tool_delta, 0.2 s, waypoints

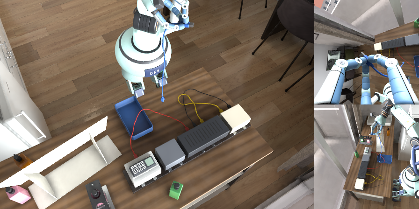R 76 530 603, 71 68 -19, -65 73 19, 8, tips 0 -9 143, 13 4 145, -12 4 145. Base. Camera 1190, 0 86 51, 100 0 0

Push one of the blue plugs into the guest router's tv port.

R464535503488491493492t500500500i491499496m509498496 B500500500
